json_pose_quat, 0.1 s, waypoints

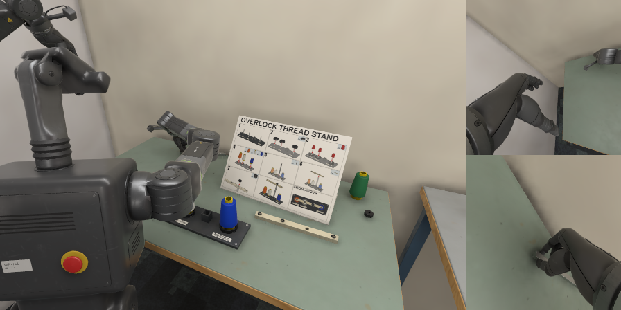R 755 -185 756, -4 -20 -98, 98 -21 0, 1, tips 15 35 124, 17 57 125, 6 44 70, -10 40 61, -21 40 56. L 517 135 1180, 0 0 -100, -100 0 0, 96, tips 15 12 123, 21 -106 124, 4 -106 125, -13 -107 122, -28 -104 102. Base. Camera -381 -319 1333, 88 -9 -47, -9 -100 1
{"right": {"position": [0.755, -0.185, 0.756], "rotation": [0.067, 0.774, 0.624, -0.080], "gripper": 0.001, "thumb": [0.015, 0.035, 0.124], "index": [0.017, 0.057, 0.125], "middle": [0.006, 0.044, 0.070], "ring": [-0.010, 0.040, 0.061], "little": [-0.021, 0.040, 0.056]}, "left": {"position": [0.517, 0.135, 1.180], "rotation": [0.001, 0.707, -0.707, -0.001], "gripper": 0.096, "thumb": [0.015, 0.012, 0.123], "index": [0.021, -0.106, 0.124], "middle": [0.004, -0.106, 0.125], "ring": [-0.013, -0.107, 0.122], "little": [-0.028, -0.104, 0.102]}, "base": [0.000, 0.000, 0.000]}

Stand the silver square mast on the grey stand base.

{"right": {"position": [0.746, -0.174, 0.756], "thumb": [0.018, 0.061, 0.113], "index": [0.021, 0.030, 0.112], "middle": [0.006, 0.044, 0.067], "ring": [-0.010, 0.040, 0.058], "little": [-0.021, 0.040, 0.054]}}
